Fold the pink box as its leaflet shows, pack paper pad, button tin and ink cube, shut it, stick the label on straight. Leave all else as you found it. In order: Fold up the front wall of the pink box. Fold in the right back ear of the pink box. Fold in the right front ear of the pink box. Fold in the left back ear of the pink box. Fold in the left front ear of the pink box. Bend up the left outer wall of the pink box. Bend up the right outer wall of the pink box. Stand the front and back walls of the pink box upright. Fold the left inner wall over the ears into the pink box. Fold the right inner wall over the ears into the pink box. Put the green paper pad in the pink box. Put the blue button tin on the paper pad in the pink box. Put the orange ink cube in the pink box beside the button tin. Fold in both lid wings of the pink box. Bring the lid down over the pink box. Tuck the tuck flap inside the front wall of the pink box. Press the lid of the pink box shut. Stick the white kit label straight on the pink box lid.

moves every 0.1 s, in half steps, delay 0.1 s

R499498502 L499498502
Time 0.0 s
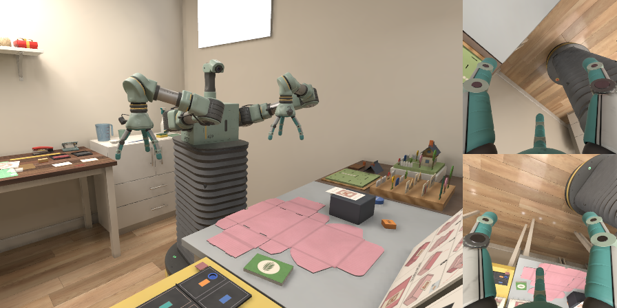C513 R419555495500600500584500554142t500418647i571541647m429541647e480518519 L562549566500600500416500446142t500582647i571459647m429459647e601507622

R499492502 L499492502
R499480502e502486501 L499480502e499484497
R499460502e500468500 L497460501e499466497
R497442501e500450500 L497442501e497448497
R497436501e500442500 L497434503e497442497
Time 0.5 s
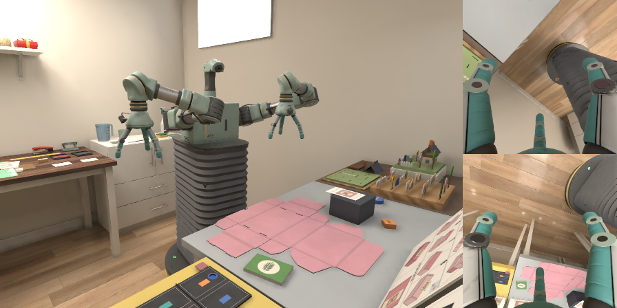C513 R419553495500600500584500554142t500418647i571541647m429541647e480516520 L562547566500600500416500446142t500582647i571459647m429459647e601505622

R497438501e500444500 L497438503e499442497
R499440502e502446501 L499440502e499444497
R499446502e503452499 L499446502e501448496
R499456502e503462497 L499456502e503456497
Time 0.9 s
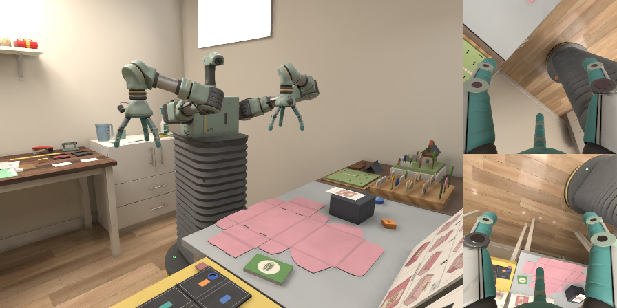C513 R419543495500600500584500554142t500418647i571541647m429541647e480506520 L562537567500600500416500446142t500582647i571459647m429459647e601495622

hold
hold
hold
hold
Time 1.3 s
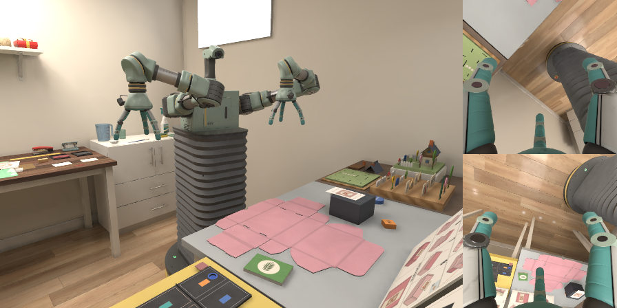C513 R419538495500600500584500554142t500418647i571541647m429541647e480501519 L562532567500600500416500446142t500582647i571459647m429459647e601490622

hold
hold
B501499500
B504494503
B510485507
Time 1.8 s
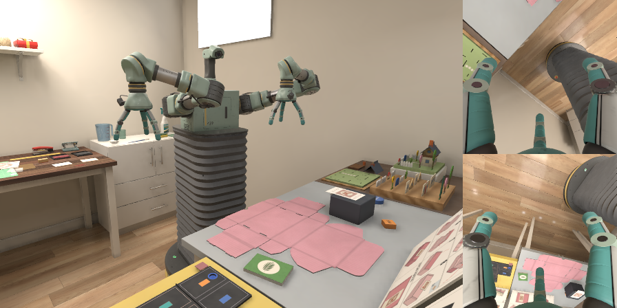C513 R419538495500600500584500554142t500418647i571541647m429541647e480501519 L562532567500600500416500446142t500582647i571459647m429459647e601490622

B517475511
B524466515
B530458518
B535452521
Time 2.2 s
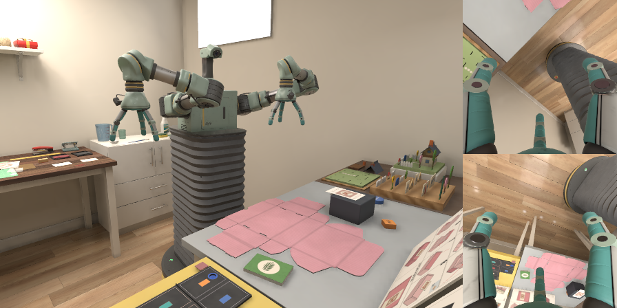C513 R419538484500600500583500556142t500418647i571541647m429541647e479501509 L560532560500600500417500444142t500582647i571459647m429459647e597490615

B537447523
B539445524
B540444524
B540445524
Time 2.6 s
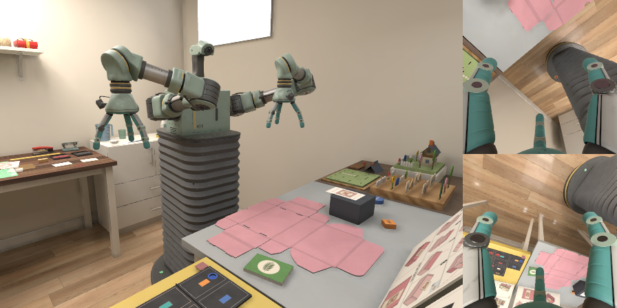C513 R419538456500600500579500561142t500418647i571541647m429541647e477501486 L554533540500600500421500439142t500582647i571459647m429459647e588490599

B538447523
B534452522
B530458519
B525465516
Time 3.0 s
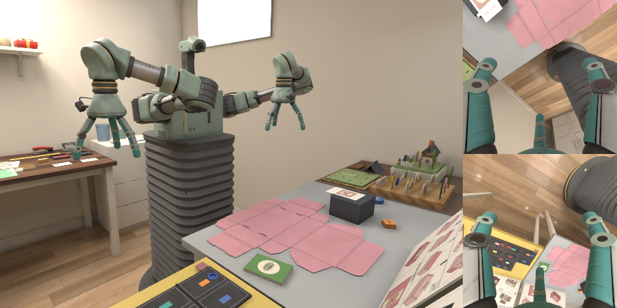C513 R420539427500600500575500566142t500418647i571541647m429541647e477501462 L550532520500600501425500434142t500582647i571459647m429459647e581490582

B519473512
B512482508
B505492503
hold
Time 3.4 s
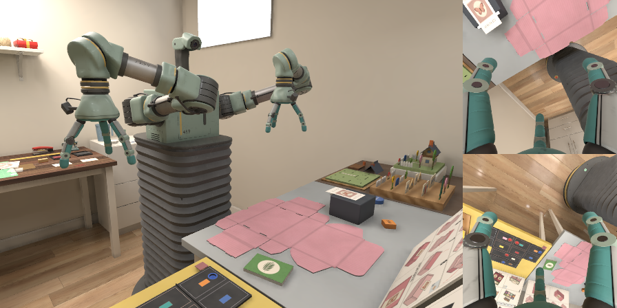C513 R422538412500600500572500569142t500418647i571541647m429541647e478501449 L548532510500600500428500431142t500582647i571459647m429459647e577490574

hold
hold
hold
hold
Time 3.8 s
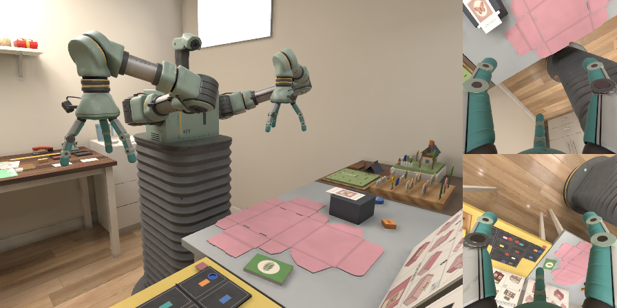C513 R423538413500600500572500569142t500418647i571541647m429541647e478501448 L548532512500600500428500431142t500582647i571459647m429459647e577490573

hold
hold
hold
hold
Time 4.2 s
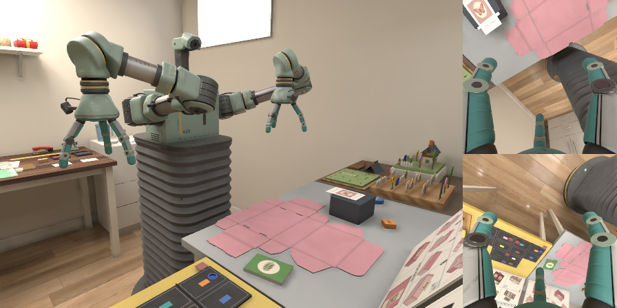C513 R422538412500600500572500569142t500418647i571541647m429541647e478501448 L548532510500600500428500431142t500582647i571459647m429459647e577490573

hold
hold
hold
hold
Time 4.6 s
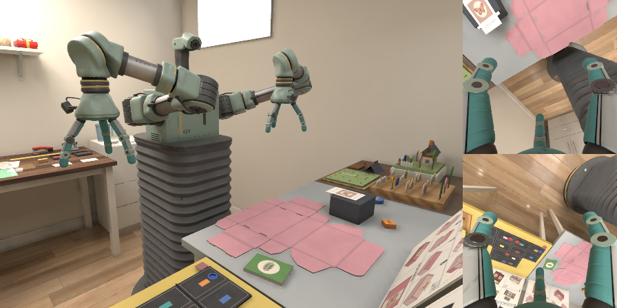C513 R423538413500600500572500569142t500418647i571541647m429541647e478501448 L548532511500600500428500431142t500582647i571459647m429459647e577490573

hold
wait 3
Lt500497502i498501501m502501501
Lt500473509i489505505m510506505
Lt500440509i470515510m529517510
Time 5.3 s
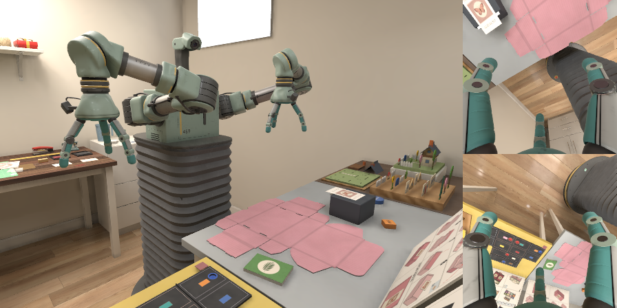C513 R423538412500600500572500569142t500418647i571541647m429541647e478501448 L548532511500600500428500431142t500580648i570459647m430459647e577490573

Lt500415496i450524508m547528508
Lt500412475i453524504m545527504
Lt500442474i469516500m530518500
hold
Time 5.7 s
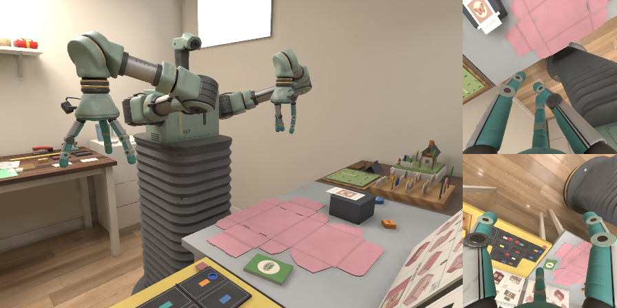C513 R423538412500600500572500569142t500418647i571541647m429541647e478501448 L548532511500600500428500431034t500483642i523482657m474486657e577490573

Lt500493495i494503499
Lt500505503i495504494m508504493
Lt500516510i495505480m506503480
Lt500527514i500504463m504501462
